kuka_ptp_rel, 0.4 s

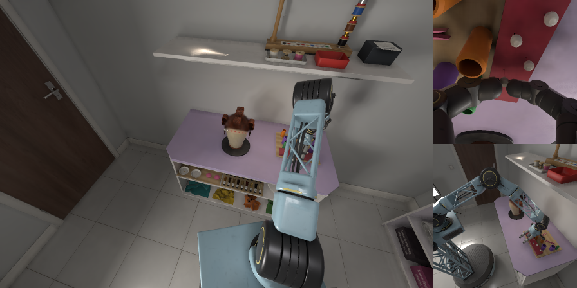R joints 26 63 -25 79 44 57 123, 671 -454 57, 6 25 -97, -98 22 -1, 4, tips 0 -15 158, 30 113 167, 0 12 160, -30 118 163. Torso joints 549. Base. Camera 18 190 938, 66 -10 -74, -15 -99 0

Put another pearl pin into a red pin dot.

PTP_REL {A1 -1.74, A2 -4.27, A3 -0.78, A4 4.09, A5 -0.67, A6 -1.48, A7 -0.69}
GRIP(0.0)
SET_thumb({thumb_x 0.0, thumb_y 1.2, thumb_z 0.0})
SET_index({index_x 0.0, index_y -3.1, index_z 1.6})
SET_ring({ring_x 0.0, ring_y -9.8, ring_z 6.3})
